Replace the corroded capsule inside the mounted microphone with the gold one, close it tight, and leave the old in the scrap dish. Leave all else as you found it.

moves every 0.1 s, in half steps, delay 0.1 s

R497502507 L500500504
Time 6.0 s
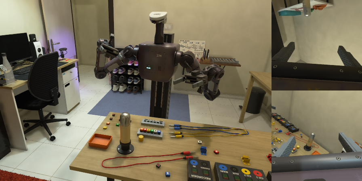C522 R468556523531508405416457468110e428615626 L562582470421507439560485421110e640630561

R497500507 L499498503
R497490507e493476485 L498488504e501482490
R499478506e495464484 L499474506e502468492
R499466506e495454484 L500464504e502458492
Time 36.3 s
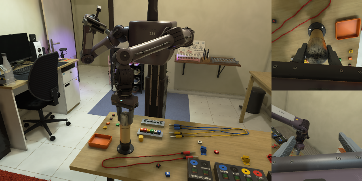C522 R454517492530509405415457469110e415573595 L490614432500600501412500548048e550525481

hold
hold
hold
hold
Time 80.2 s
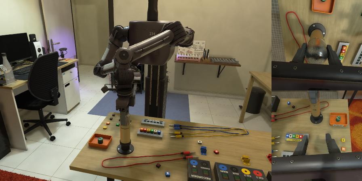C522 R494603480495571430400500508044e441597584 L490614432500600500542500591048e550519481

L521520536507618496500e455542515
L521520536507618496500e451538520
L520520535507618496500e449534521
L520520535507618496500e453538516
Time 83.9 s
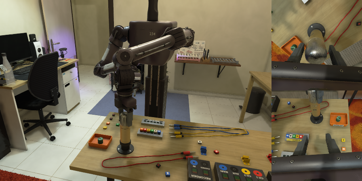C522 R494603480495571430400500508044e441597584 L491614431500600500565500424062e551525480

Re539518498 L514520548506394494500e446532523
L513518546503394493500e448532522
L517522549505396492500e448530522
L515524550505396492500e445536521
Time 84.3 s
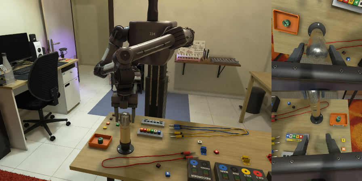C522 R494602480495571430400500508044e441597584 L490614431500600500600500502062e551524480

L514520548505394492500e443536522
L514524551506394494500e448538522
L515522550505396492500e448534522
Re541522497 L518522550505396492500e449532524
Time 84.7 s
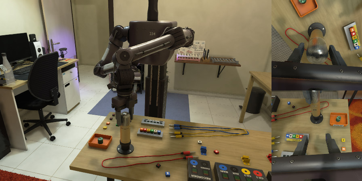C522 R494603480495571430400500508044e441597584 L490614431500600500563500578062e551525480

L514518548505396492500e445534521
Re537516498 L515522550505396492500e448532522
L514524551505394492500e445534521
L515522550506394494500e449536521
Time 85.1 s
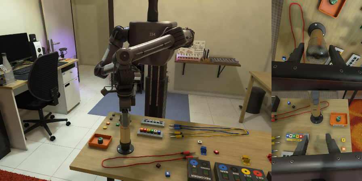C522 R494603480495571430400500508044e442598584 L490614432501600500482500598062e550524481

L515522550506406494500e449540521
L517522549505424492500e446532523
L515522550506452494500
L515520550506484494500
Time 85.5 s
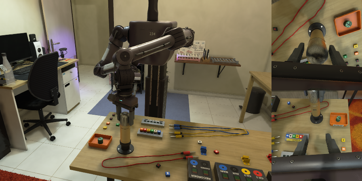C522 R494603480495571430400500508044e441597584 L491615432501600500418500557062e550525480

L515522550
hold
hold
L516522551507510496460
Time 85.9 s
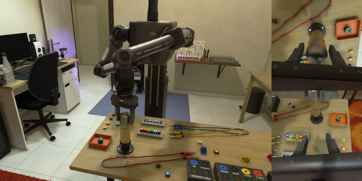C522 R494603480495571430400500508044e441597584 L490614431501600500412500548062e550525481

L516522551507510496460
L515522550507508496460
hold
hold
